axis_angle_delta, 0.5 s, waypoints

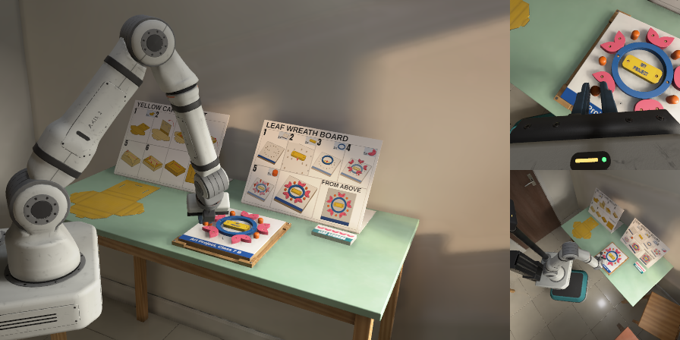R 467 213 858, 9 63 -77, 99 -13 0, 16. Camera 175 -1041 1488, 31 89 -35, 95 -31 4

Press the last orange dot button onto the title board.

position: 4.5 -2.6 -1.9; rotation: -0.03 0.00 -1.00 9.2; gripper: 0.9
